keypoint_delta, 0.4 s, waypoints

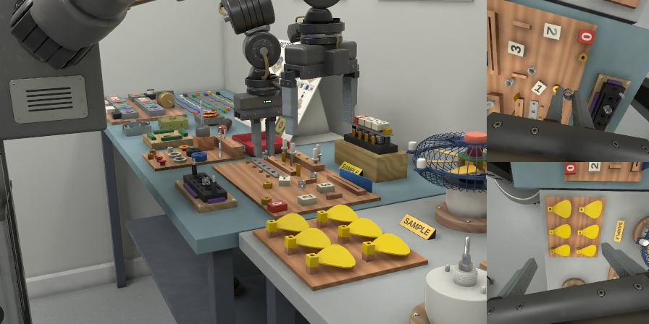R 116 201 901, 0 100 0, 81 0 58, 110. L 32 320 1169, 0 100 0, -93 0 -36, 16. Base. Camera 1274, -1 28 96, 100 3 0

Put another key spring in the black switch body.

R500500500 L411490480513500506483500494 B500500500
